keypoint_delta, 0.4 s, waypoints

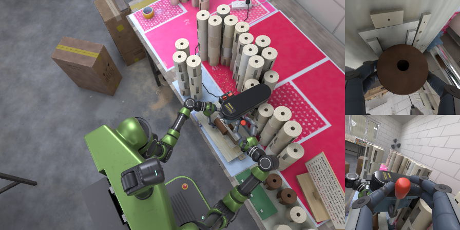R 204 1194 471, -9 0 100, 89 -45 8, 30, tips 0 -24 146, 12 23 146, -12 23 146. L 120 1511 605, 62 62 -49, 78 -41 46, 74, tips 0 45 145, 12 -46 146, -12 -46 146. Base. Camera 2319, -12 91 40, 99 13 0

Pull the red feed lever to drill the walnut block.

R500500500496502500504498501t500500500i500500500m500500500 L504501502487506493510493507t500468493i500527496m500527496 B500500500
